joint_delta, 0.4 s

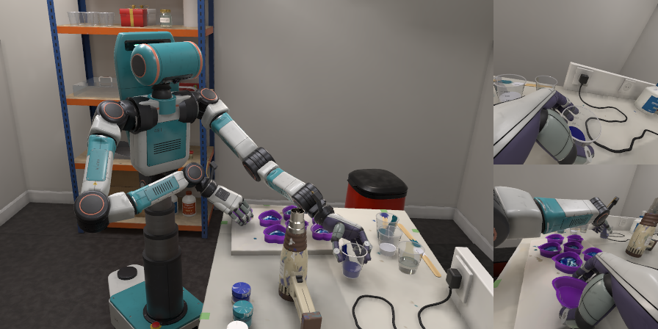R joints 51 35 -74 129 -160 64 -92, 417 73 844, -2 53 -84, 98 18 9, 52, tips 15 13 123, 21 82 123, 4 78 123, -12 75 120, -27 76 107. L joints 62 7 -35 47 -1 -39 105, 847 97 877, 64 -53 -56, -64 -77 0, 57, tips 16 -8 123, 21 -83 123, 4 -78 123, -12 -75 120, -28 -76 107. Torso joints 343. Camera 1366 -782 1505, -69 63 -35, 67 74 2

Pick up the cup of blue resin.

R500500500500500500500498t500501500i500499500m500500500l500500500 L504502503512508486491485t499494498i500503500m500507499r500501500l500499500
